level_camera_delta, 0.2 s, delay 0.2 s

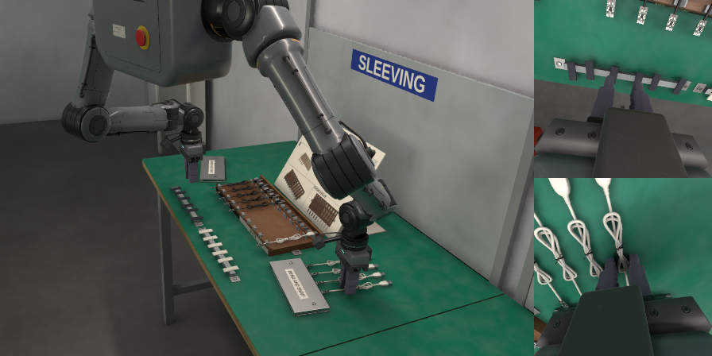R 239 795 1107, 0 100 0, 27 0 -96, 20. L -218 713 1564, 0 100 0, 42 0 -91, 26. Base. Camera 809, 2 41 91, 100 -4 0

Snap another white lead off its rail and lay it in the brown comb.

R500481500503500488480 L500500500 B500500500
